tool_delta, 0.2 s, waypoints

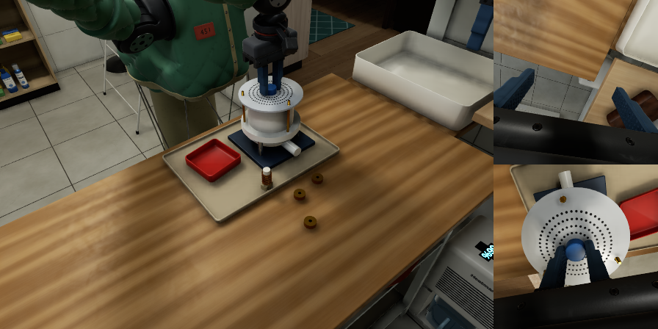R 32 437 716, 0 100 1, -81 0 -59, 26. L 408 282 613, 0 100 0, 75 0 67, 110. Camera 604, -3 69 73, 100 5 0

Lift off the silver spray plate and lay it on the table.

R500500480500500500491 L500500500
